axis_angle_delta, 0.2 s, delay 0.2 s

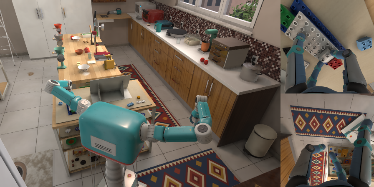R 359 -514 228, 1 0 -100, -7 100 0, 18, tips 0 -16 123, 95 0 110, 0 16 123, -96 0 108. L 320 674 60, -1 0 -100, -76 65 1, 26, tips 0 19 122, 75 0 122, 0 -20 122, -76 0 122. Base. Camera -795 -519 1202, 77 31 -56, 40 -92 4

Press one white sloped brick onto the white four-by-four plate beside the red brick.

right position: 0.0 0.1 0.1; rotation: -0.98 -0.20 -0.03 0.1; gripper: 1.9; thumb: 0.0 -0.1 -0.1; index: 0.2 0.0 -0.2; middle: 0.0 -0.1 -0.1; ring: 0.0 0.0 0.0
left position: -0.1 -0.1 1.7; rotation: -0.52 0.85 0.04 0.3; gripper: 2.8; thumb: 0.0 0.0 0.0; index: 0.0 0.0 0.0; middle: 0.0 0.0 0.0; ring: 0.0 0.0 0.0
base: 0.0 0.0 0.0
